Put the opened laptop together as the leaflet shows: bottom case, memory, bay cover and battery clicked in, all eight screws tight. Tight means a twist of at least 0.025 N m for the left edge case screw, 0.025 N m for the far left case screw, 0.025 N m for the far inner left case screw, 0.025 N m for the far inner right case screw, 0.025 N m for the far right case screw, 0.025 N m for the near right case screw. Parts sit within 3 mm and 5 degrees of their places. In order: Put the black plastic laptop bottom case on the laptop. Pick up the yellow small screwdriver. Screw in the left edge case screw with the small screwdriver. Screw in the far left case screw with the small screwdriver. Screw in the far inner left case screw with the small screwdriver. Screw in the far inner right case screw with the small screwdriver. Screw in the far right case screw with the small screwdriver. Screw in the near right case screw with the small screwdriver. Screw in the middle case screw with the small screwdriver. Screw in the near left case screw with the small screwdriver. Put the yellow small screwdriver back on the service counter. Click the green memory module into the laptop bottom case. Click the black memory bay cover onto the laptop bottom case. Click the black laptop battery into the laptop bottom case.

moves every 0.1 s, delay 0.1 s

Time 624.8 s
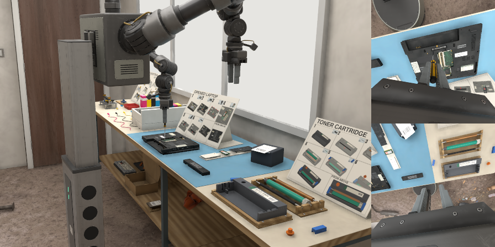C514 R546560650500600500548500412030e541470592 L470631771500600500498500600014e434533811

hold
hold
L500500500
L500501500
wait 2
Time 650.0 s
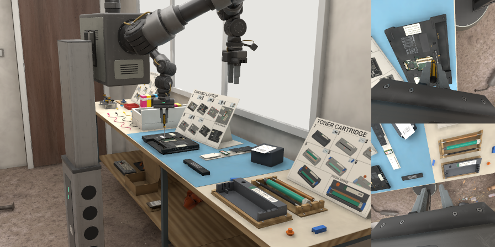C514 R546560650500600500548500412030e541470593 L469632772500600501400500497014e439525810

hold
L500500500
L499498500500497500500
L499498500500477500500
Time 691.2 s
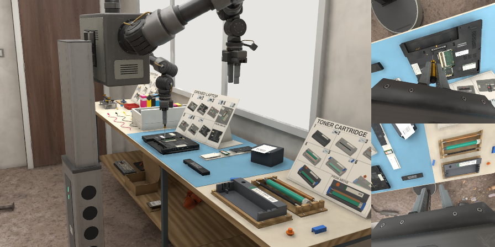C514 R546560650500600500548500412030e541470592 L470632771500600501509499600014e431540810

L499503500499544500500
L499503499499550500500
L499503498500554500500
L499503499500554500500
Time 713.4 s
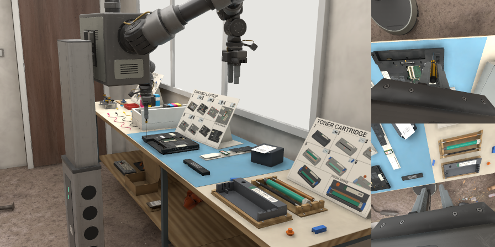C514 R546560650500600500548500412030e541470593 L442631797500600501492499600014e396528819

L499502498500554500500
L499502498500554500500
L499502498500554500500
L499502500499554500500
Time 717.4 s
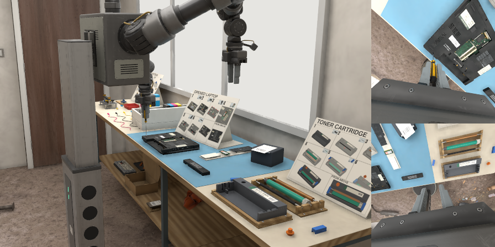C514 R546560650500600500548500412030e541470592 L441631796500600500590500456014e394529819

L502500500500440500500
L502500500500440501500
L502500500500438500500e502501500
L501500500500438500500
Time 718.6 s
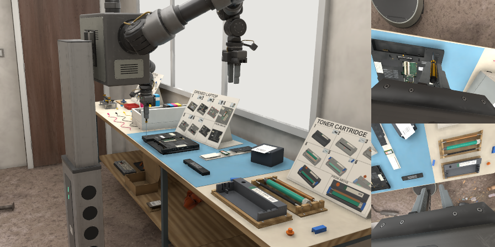C514 R546560650500600500548500412030e541470592 L442631797500600500459500591014e394532818

L500502499500546500500e502497501
L500503499499558500500
L500502499499561500500
L499503498500563500500
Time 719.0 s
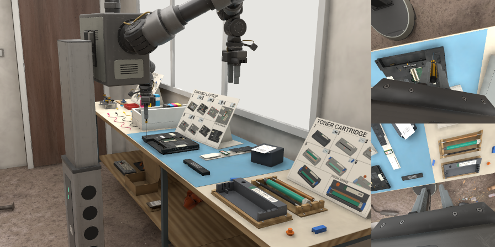C514 R546560650500600500548500412030e541470593 L442631797500600500506500600014e394532819

L499503498500563500500
L499502499499563500500e502496501
L499502499499562500500
L498502499499562500500
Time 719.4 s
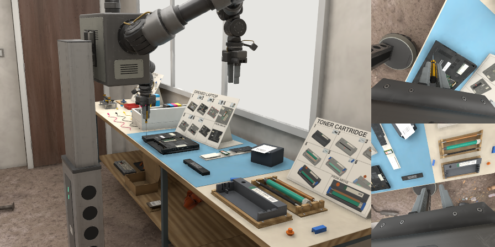C514 R546560650500600500548500412030e541470592 L442631796500600501580500560014e395531819

L498502499500563500500
L498503499500563500500e502497500
L498503499500562500500
L499502500499562501500
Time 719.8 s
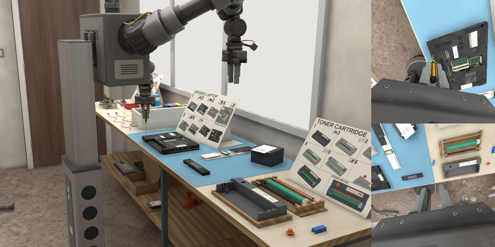C514 R546560650500600500548500412030e541470592 L441631796500600501598500479014e395530819

L499502501499563501500
L499502501499562501500
L498502501499562500500e502497500
L498503500500562500500
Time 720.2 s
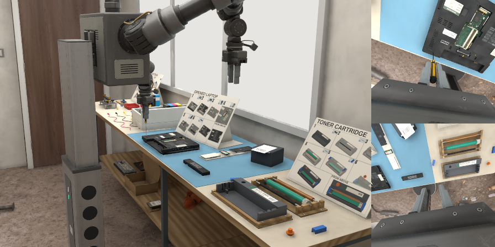C514 R546560650500600500548500412030e541470593 L441631797500600500548500412014e395529819

L499503500500562500500
L500502500500562501500
L500502502499563501500e506496500
L500503501499563501500
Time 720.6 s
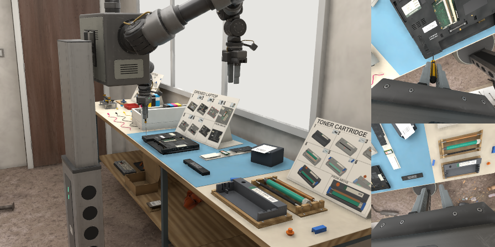C514 R546560650500600500548500412030e541470593 L441631797500600501466501406014e396528819

L501502501499558501500
L499502500500538500500
L499502500500517500500
hold
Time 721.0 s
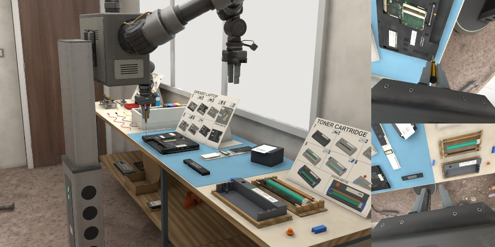C514 R546560650500600500548500412030e541470592 L441631797500600500412500453014e397526820

hold
L500502501499501501500
hold
hold
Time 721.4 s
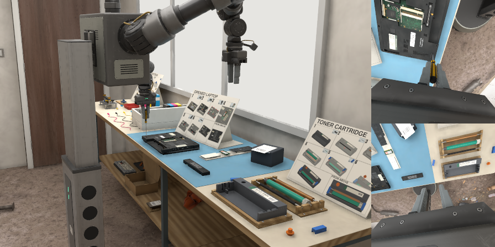C514 R546560650500600500548500412030e541470592 L441631797500600500410500456014e396526820

hold
L499500500
L499498500500497500500
L499497499500477500500
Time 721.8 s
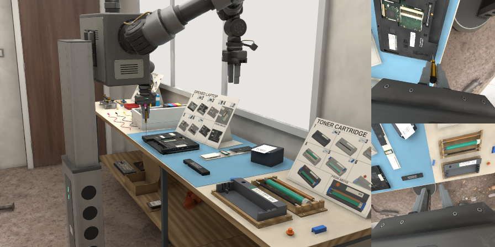C514 R546560650500600500548500412030e541470592 L441631798500600500410500456014e396526820

L499498499500455500500
L498499498500443500500
L499500498500440500500e501502499
L500500499500439500500
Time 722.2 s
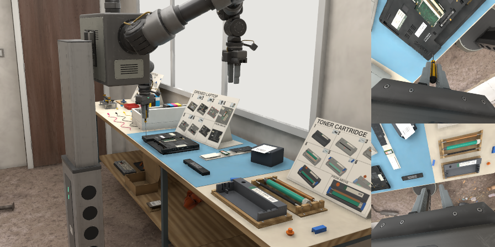C514 R546560650500600500548500412030e541470592 L440631797500600500453500412014e395527819

L501500499500439500500
L500500499500439500500
L500500498500439500500e500501500
L500500499500440500500
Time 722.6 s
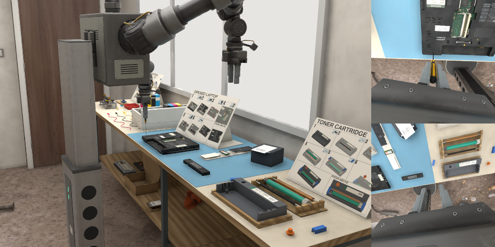C514 R546560650500600500548500412030e541470592 L441631797500600500536500407014e395528819

L501499499500439500500
L502500499500438501500
L502500499500439501500
L501500499500439500500e501501500
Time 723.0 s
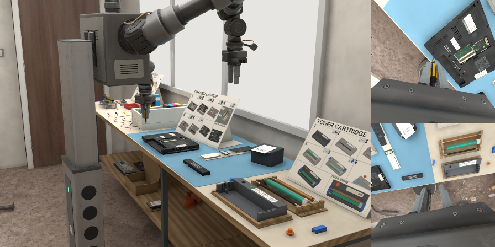C514 R546560650500600500548500412030e541470593 L441631796500600500594500466014e395529819

L501500500500439500500
L501500500500439500500
L501500501500438500500
L501500501500439500500
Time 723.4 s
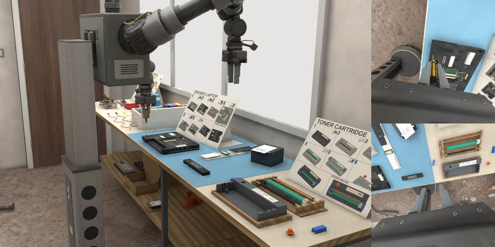C514 R546560650500600500548500412030e541470592 L442631796500600500587500548014e395530819

L501500501500439500500e500500500
L500500501500439500500
L501500501500439500500
L499501501500439500500
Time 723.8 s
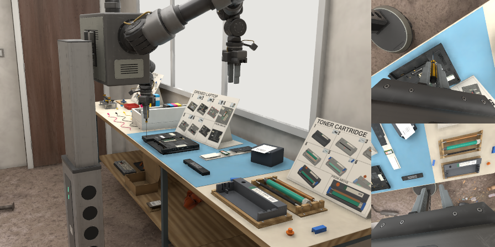C514 R546560650500600500548500412030e541469593 L442631797500600500521500598014e394531819

L499501501500442500500
L500502501500463500500
L500503500500488500500
L500503499500521500500e503497501
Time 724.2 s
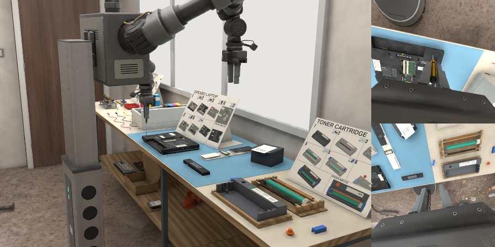C514 R546560650500600500548500412030e541470593 L442631797500600500458500591014e394532818

L500502498500546500500
L500502498500559500500
L500502499499562500500
L499502499499562500500
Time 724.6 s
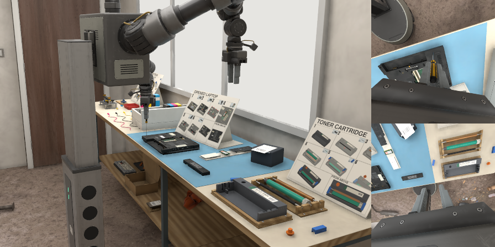C514 R546560650500600500548500412030e541470593 L442631797500600501518499598014e395531819

L499502498500562500500e501497501
L499502498500563500500
L500502498500562501500
L500502499499562501500
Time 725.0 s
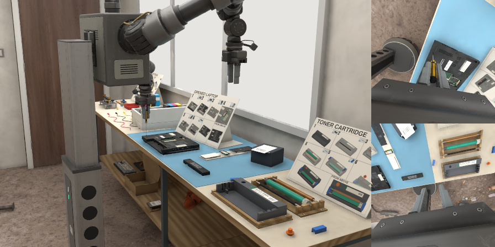C514 R546560650500600500548500412030e541470592 L442631796500600501586500551014e395530819

L498502500499562500500e502496500
L498502499499562500500
L498502500499561500500
L498502500499562500500
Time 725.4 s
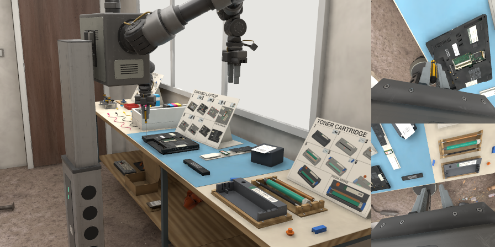C514 R546560650500600500548500412030e541470593 L441631796500600501595500469014e396529819

L498502501499562500500
L498502500500561500500e502497500
L499502500500562501500
L499502500500563501500
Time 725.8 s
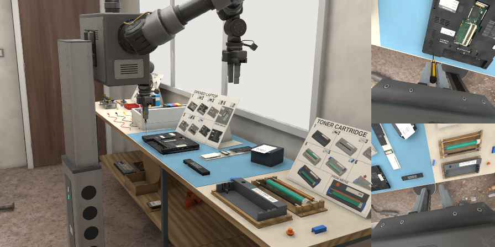C514 R546560650500600500548500412030e541470593 L441631797501600501539501408014e395528819

L500502501499562501500
L500502501499562501500e503496501
L500502501499562501500
L499502502499562500500
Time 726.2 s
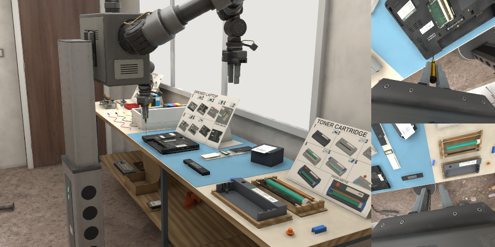C514 R546560650500600500548500412030e541470593 L441631797500600501455501411014e396527819

L500502501499558500500
L499502500500538500500
hold
hold
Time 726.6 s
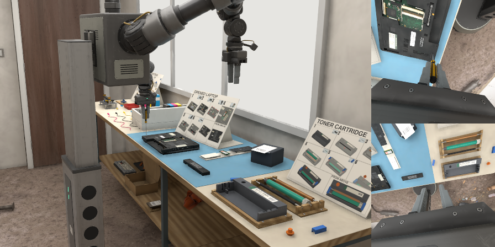C514 R546560650500600500548500412030e541470592 L441632797501600500410501456014e396526820

hold
hold
hold
L499500500
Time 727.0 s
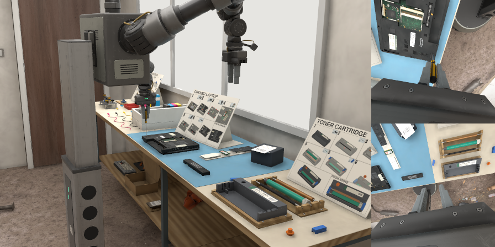C514 R546560650500600500548500412030e541470592 L441632797500600500410501456014e396526820

L500498500500497501500
L500497499500477501500e502497501
L499498499500455500500
L499499499500442500500
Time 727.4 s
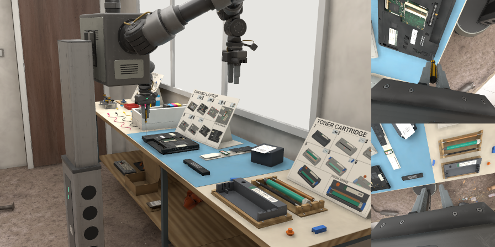C514 R546560650500600500548500412030e541470592 L441631797500600500421500439014e397526820

L499500499500439500500
L500500499500439500500e500501500
L500500499500439500500
L501500499500439500500
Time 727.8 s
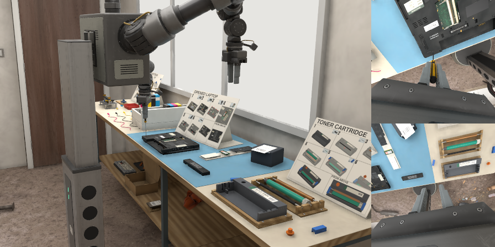C514 R546560650500600500548500412030e541470592 L441631797500600500494500400014e396527819

L500500499500439500500
L500500499500439500500
L500500499500439500500e500500500
L501500499500440500500
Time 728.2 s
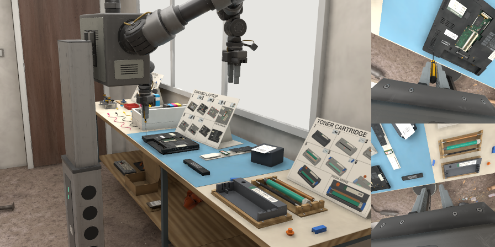C514 R546560650500600500548500412030e541470592 L441631796500600500571500430014e395528819

L501500499500438500500
L501500499500438500500
L501499500500439500500
L501499500500439500500e502502499
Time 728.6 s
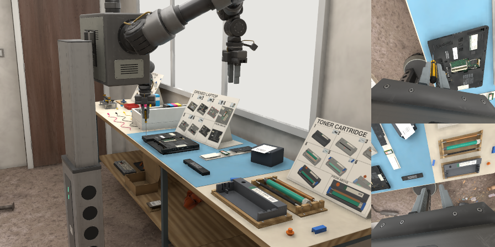C514 R546560650500600500548500412030e541470593 L441631796500600500600500508014e395529819

L502500501500439501500
L501500501500439500500
L501501500500439500500
L501500501500439500500e500501500
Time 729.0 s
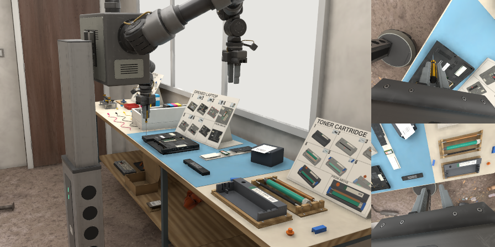C514 R546560650500600500548500412030e541470593 L442631797500600500559500580014e395530819

L500500501500439500500
L500500501500439500500
L499501500500443500500
L500502501500462500500
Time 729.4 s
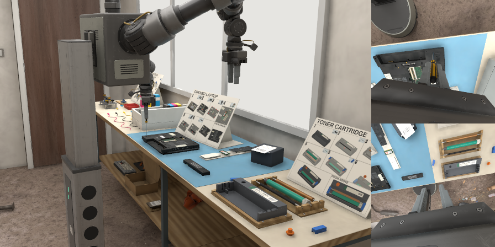C514 R546560650500600500548500412030e541470592 L442631797500600500479500598014e394531819

L500503500500488500500
L500503499500521500500e501498501
L500503499500546500500
L500502499499559500500
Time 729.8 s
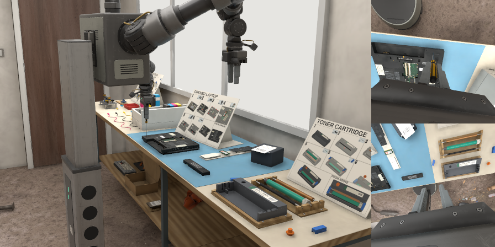C514 R546560650500600500548500412030e541470592 L442632797500600501476499597014e394532819

L500502499499562500500
L500502499499562500500e502496501
L499503498500563500500
L499503498500562500500
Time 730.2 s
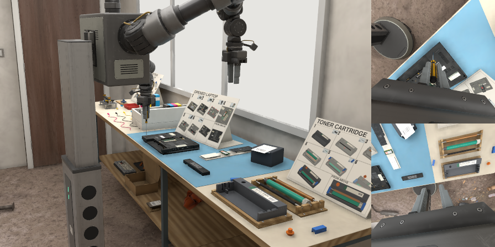C514 R546560650500600500548500412030e541470592 L442632797500600500557500582014e395531819

L499503498500562500500
L498502500499562500500e501497500
L498502500499562500500
L498503500499563500500
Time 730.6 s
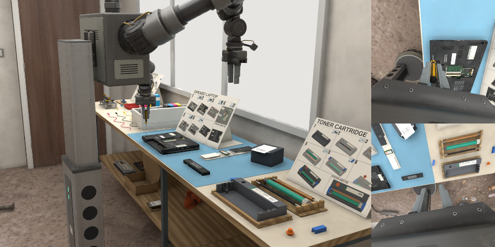C514 R546560650500600500548500412030e541470593 L441632796500600500599500511014e395530819

L498503499500563500500
L499503499500562501500e504497501
L499503499500562501500
L499502501499562501500
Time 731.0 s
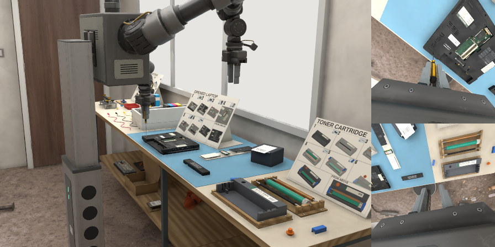C514 R546560650500600500548500412030e541470593 L441632796500600501573501432014e395529819

L499502501499562501500
L498502501499562500500e502496500
L499502501499562500500
L500502501499562501500
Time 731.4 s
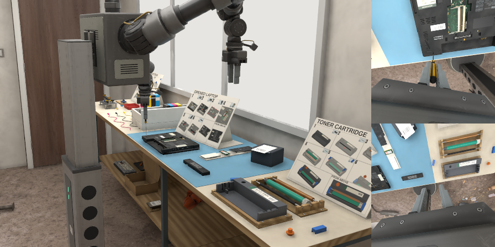C514 R546560650500600500548500412030e541470593 L441632797500600501497501400014e396527819

L500503500500562501500
L499503501500563500500
L500503501499559500500e503495501
L500502501499539501500
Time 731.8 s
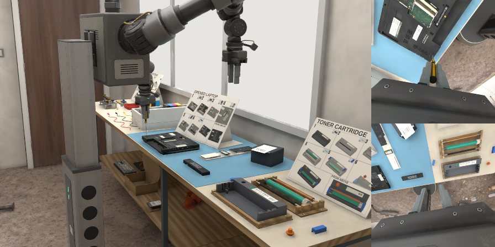C514 R546560650500600500548500412030e541470593 L441632797500600501423501437014e397526819

hold
L499502500500504500500
hold
hold
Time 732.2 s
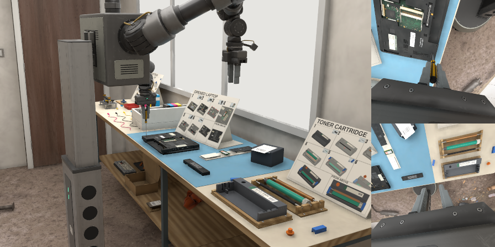C514 R546560650500600500548500412030e541470592 L441632797500600500410500457014e398525820

hold
L499500500
L500498499500496501500
L500497499500477501500
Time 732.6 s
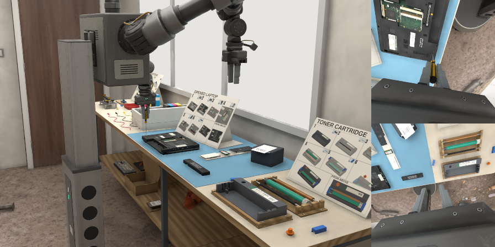C514 R546560650500600500548500412030e541470592 L441632797500600500410500456014e397525820

L499498499500455500500
L499499499500443500500
L500500499500439500500
L499500499500440500500
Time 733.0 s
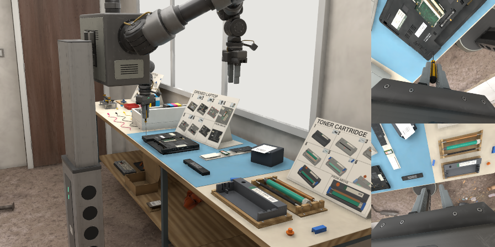C514 R546560650500600500548500412030e541470592 L441631797500600500453500412014e397526820

L500500500500439500500e498501500
L501500499500439500500
L501500499500439500500
L500500498501439500500
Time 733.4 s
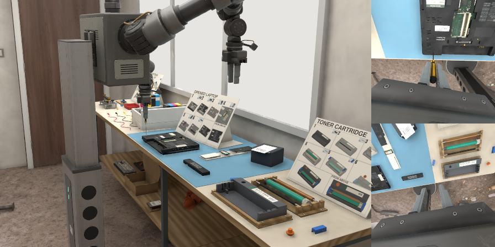C514 R546560650500600500548500412030e541470592 L441631797500600500535500406014e396527819

L500500498501438500500e501501500
L501500499500438500500
L502499500500439500500
L501500500500440500500
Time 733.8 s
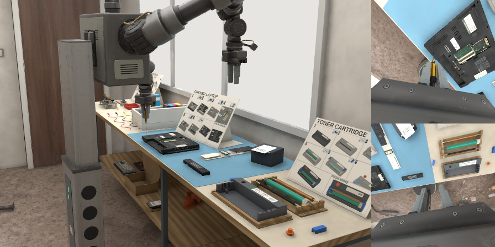C514 R546560650500600500548500412030e541470592 L441631796500600500594500466014e396528819

L501500500500439500500
L501500500500439500500e500501500
L501500501500439500500
L501500501500439500500
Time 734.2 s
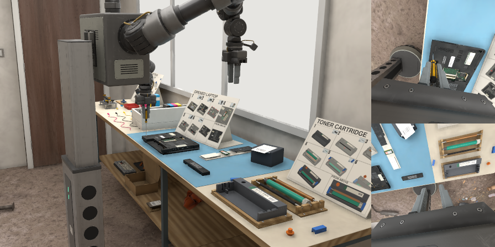C514 R546560650500600500548500412030e541470592 L442631796500600500587500548014e395529819

L500500501500439500500
L500500500500439500500e499501500
L501500501500439500500
L500501501500439500500
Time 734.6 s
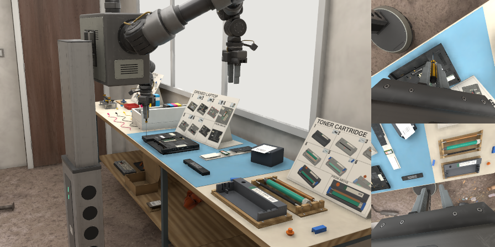C514 R546560650500600500548500412030e541470592 L442631797500600500521500598014e395530819

L500501501500443500500
L499502501500463500500
L500503500500488500500
L500503499500521500500e501498501
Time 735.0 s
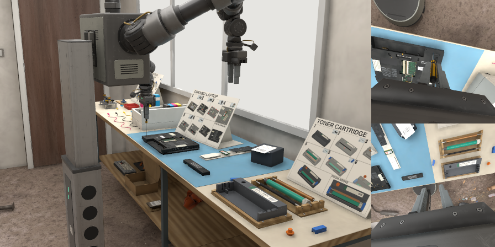C514 R546560650500600500548500412030e541470592 L442632797500600500458500591014e394532819

L500502498500546500500
L500502498500559500500
L500502499499562500500
L499502499499562500500e503497500
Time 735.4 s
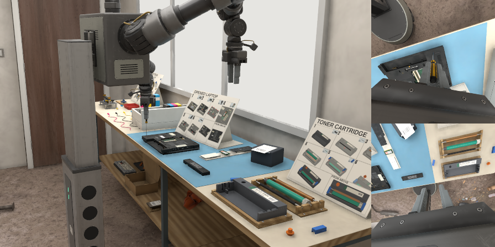C514 R546560650500600500548500412030e541470593 L442632797500600501517499599014e395531819

L499502499499563500500
L499502498500563500500
L499503498500563500500
L498502498500561500500e503497500
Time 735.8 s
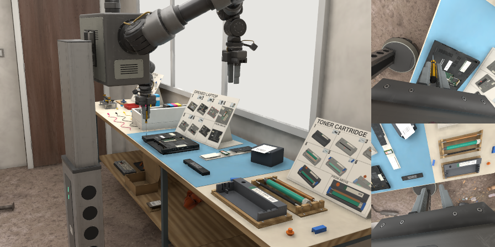C514 R546560650500600500548500412030e541470593 L442632796500600501586500551014e395530819

L498502500499562500500
L499502500499562501500
L499502500499563501500
L498502499500562500500
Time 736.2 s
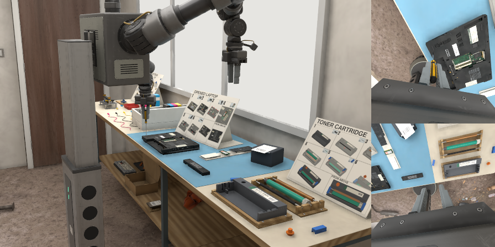C514 R546560650500600500548500412030e541470593 L441632796500600500595500469014e396529819

L498502499500562500500e501496501
L498502500500563500500
L499502501499563501500
L499502501499563501500
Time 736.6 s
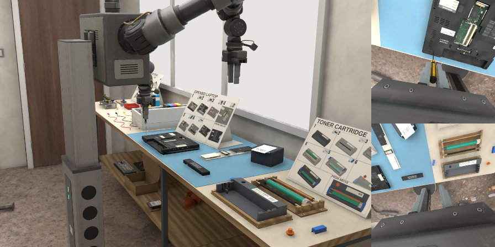C514 R546560650500600500548500412030e541470593 L441632797500600501539501408014e396527819

L500502501499563501500e503496501
L499502502499562500500
L499503501500562500500
L499503500500562500500e505497500
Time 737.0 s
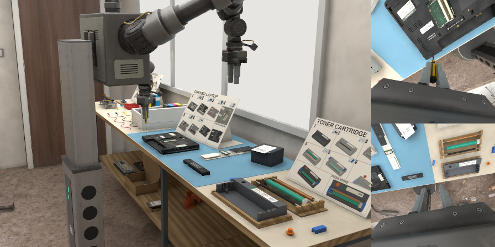C514 R546560650500600500548500412030e541470593 L441632797500600500456500410014e397526820

L501502500500559501500
L500502501499538501500
L500502501499517501500
hold
